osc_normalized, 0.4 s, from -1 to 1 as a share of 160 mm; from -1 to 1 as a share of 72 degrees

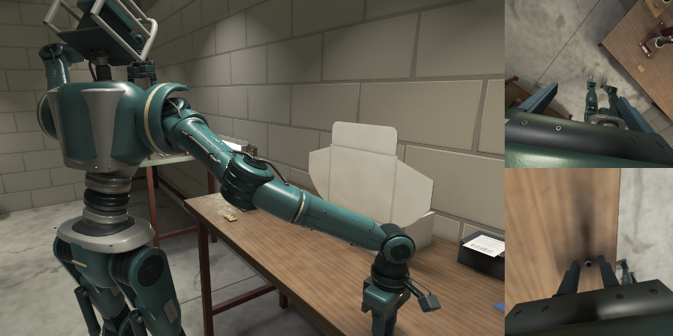R 35 -750 15, 0 0 -100, -93 36 0, 34. L 389 243 488, 0 0 -100, 0 -100 0, 110. Base. Camera -564 -775 516, 85 46 -25, 47 -88 -2

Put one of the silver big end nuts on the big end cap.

[0.000, 0.000, 0.000, 0.000, 0.000, 0.000, 0.86, 0.000, 0.000, 0.000, 0.000, 0.000, 0.000, -1.00, 0.000, 0.000, 0.000]
